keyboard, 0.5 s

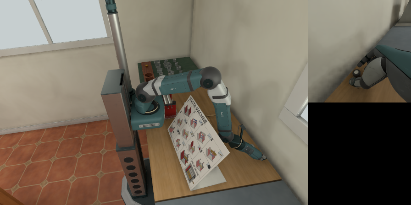R 527 838 546, 69 66 31, 41 0 -91, 23, tips 15 20 124, 15 73 125, 6 44 74. Base. Camera 865, -5 62 78, 100 8 0

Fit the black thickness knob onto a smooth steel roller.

> f7 s1 x5 thumb 0 6 0 index 0 -5 0
